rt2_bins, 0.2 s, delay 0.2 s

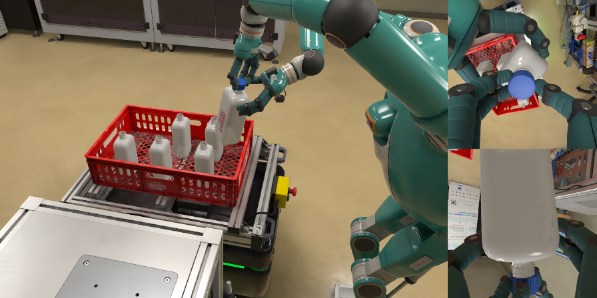R 555 20 1026, 82 43 -38, -51 85 -15, 75, tips 0 -48 145, 12 44 147, -12 44 146. L 549 27 1086, 17 -7 -98, 38 93 0, 25, tips 0 22 145, 12 -20 146, -12 -20 147. Camera 380 974 1589, 17 -77 -61, -98 -22 0

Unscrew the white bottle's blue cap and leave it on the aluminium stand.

0 128 128 128 128 128 128 132 128 128 128 128 128 128 128 128 128 128 128 130 119 133 186 235 128 125 126 128 131 126 128 131 126
